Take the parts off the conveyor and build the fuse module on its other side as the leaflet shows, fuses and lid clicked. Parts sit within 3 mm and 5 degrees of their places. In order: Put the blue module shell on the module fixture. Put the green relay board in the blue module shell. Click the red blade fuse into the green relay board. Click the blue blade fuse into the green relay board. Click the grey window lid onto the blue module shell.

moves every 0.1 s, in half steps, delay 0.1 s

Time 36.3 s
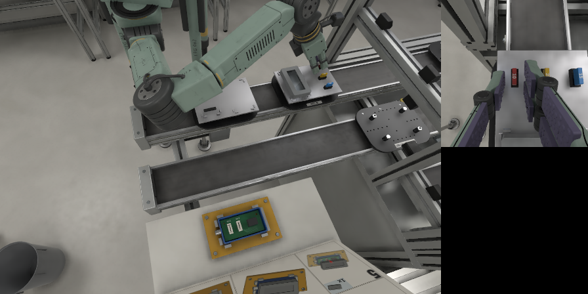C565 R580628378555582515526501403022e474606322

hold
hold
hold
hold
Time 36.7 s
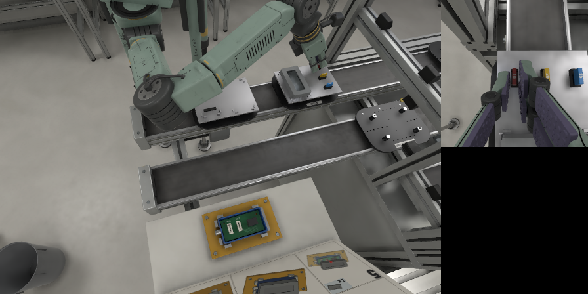C565 R580628378555582515526501403005e474606322

hold
hold
hold
hold
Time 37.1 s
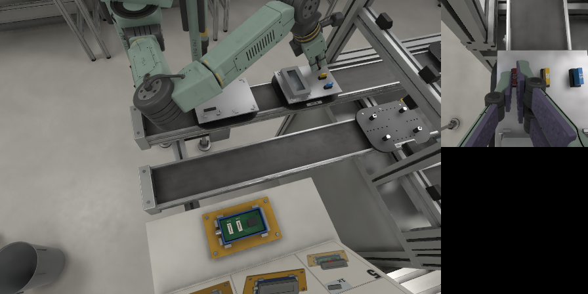C565 R580628378555582515526501403004e474606322

hold
R500488500
R498474499
R493452489500504500500
R486442476500510500500
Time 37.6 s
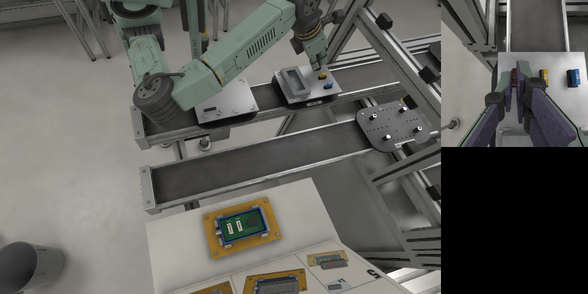C565 R580625377555582515526501403004e474605323

R466462443499522502500
R450492414500536500500
R441508399500542500500e415500484
R440508400500540500500e421502489
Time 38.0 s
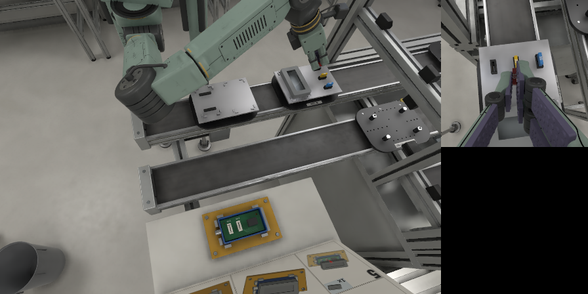C565 R572618363558582503505501400004e460600321

R440508400499542502500e423500493
R440508398499542502500
R440508398499542502500
R440508398499542502500
